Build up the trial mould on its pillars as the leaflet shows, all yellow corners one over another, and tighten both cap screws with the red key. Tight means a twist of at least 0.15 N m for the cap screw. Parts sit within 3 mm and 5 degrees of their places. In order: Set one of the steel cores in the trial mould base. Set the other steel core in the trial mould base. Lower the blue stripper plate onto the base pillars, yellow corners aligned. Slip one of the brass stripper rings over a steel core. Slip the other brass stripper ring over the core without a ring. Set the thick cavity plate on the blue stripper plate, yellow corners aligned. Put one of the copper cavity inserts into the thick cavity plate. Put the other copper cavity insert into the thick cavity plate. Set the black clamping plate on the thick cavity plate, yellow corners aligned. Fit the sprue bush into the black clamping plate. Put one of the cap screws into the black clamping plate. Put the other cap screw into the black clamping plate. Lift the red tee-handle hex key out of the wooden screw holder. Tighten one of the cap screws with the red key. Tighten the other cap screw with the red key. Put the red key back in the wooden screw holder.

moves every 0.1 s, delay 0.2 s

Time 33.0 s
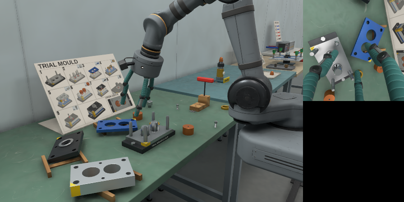C517 R484572464471594518408467521080e552477424

R492502509506483497509
R492503510506483497500e491503506
R492503509505483497508
R491504508505483497500
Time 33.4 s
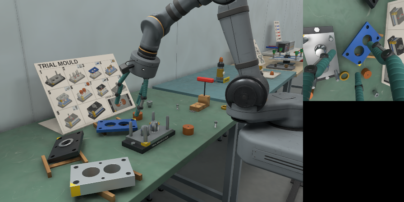C517 R481572468470593520405470496089e550478428

R492505510505483496508
R492505510505483495500
R493505508503483494508
R494506507502484493500
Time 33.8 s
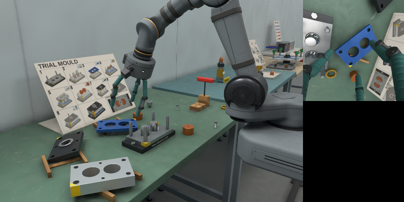C517 R477574473470594519409478466103e546479432

R494507507501484492507
R494508507500484492500
R494508507499484492507
R495508506499484492500
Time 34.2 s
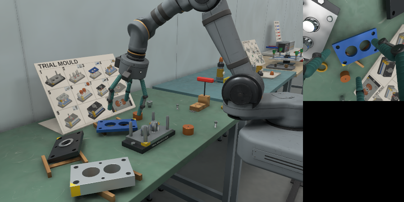C517 R474577476477596515418490443114e539482438

R496508505499484493507
R496509505498484493500
R496510505498484493506
R496511504497483493500
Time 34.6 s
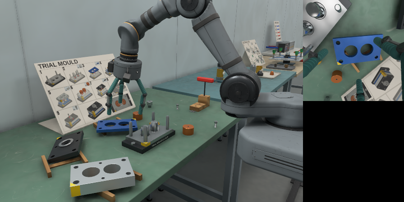C517 R473580478485598509432497427122e532486446

R497511503497484493500
R498514503497486494500
R499517502497488495500
R499511501
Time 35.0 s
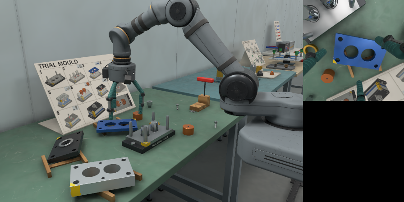C517 R471586480497600502455501411128e524492453

hold
R501499499500500500500
R501500500
hold
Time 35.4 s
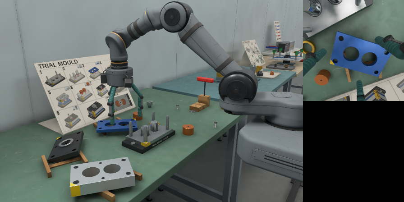C517 R471589480500600500462500407128e521496456

hold
hold
R500508500500500501500
R500517500
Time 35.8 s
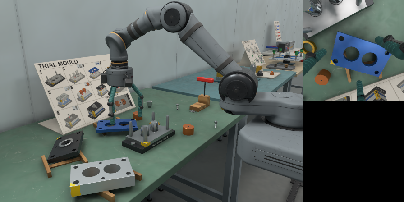C517 R471589481500600500462500407128e521496456

R500519500
R500516500
R500509500
hold
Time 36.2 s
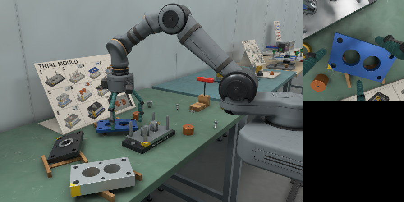C517 R471595481500600500462500407128e519498457

hold
R500499500500501500475
hold
hold
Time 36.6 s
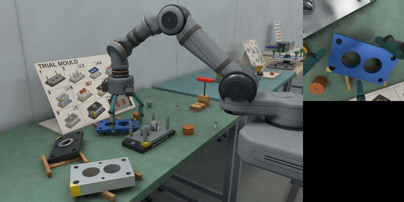C517 R471598481499600500462500407128e519498457

hold
hold
hold
hold
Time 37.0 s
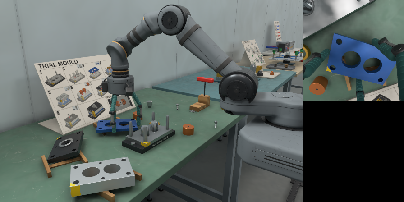C517 R471597481500600500461500408113e519498457

hold
hold
hold
R500491500500501500500
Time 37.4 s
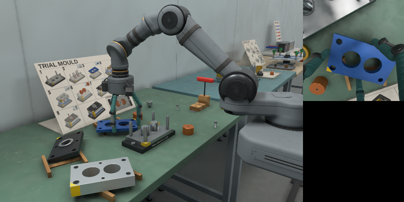C517 R471597481500600500461500408112e519498457

R500482500500503500500
R501478499500510501500
R502480499500516501500
R502484498500518500500
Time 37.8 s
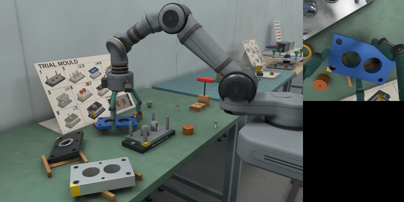C517 R471593481500600500458500409112e520497456

R502487497500518500500
R503489497500518500500
R504489496500518500500
R504489496500518500500
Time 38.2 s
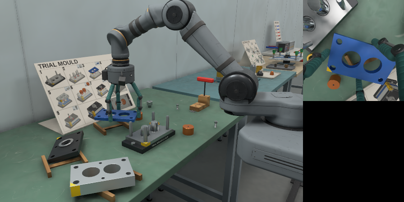C517 R472586480499600500434499425112e522494455

R504489495500518500500
R505490495500518500500
R506491494500518500500
R506491493500518500500
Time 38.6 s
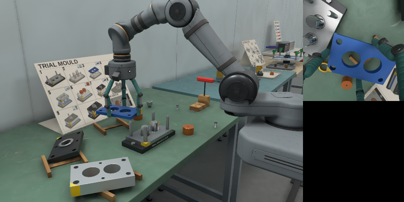C517 R474582478499600500416499446112e524492452

R506491493500517500500
R506492493500517500500
R507493493500518500500
R507494493500518500500
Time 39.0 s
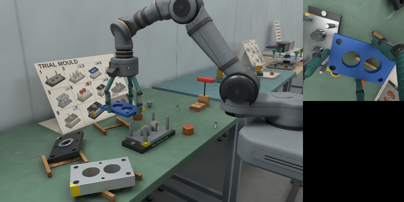C517 R476579475499600500405499468112e527490449

R508494492500518500500
R508495492501518500500
R508495492501518500500
R507495492500518500500
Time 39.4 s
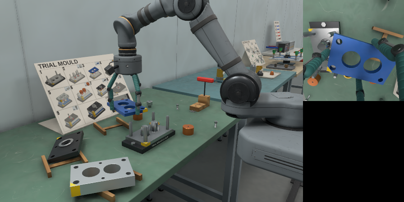C517 R479577472499600500400499496112e530488446

R508496492500518500500
R508497492500518500500
R508497491500518500500
R508497491500517499500
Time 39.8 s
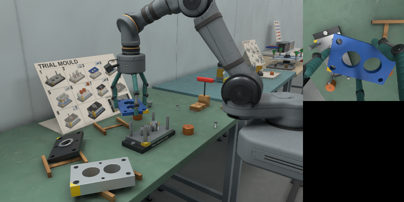C517 R483575468499600500404499527112e533485442

R508498492501517499500
R508499492500518500500e506499488
R509499492500518500500
R509499491501518500500
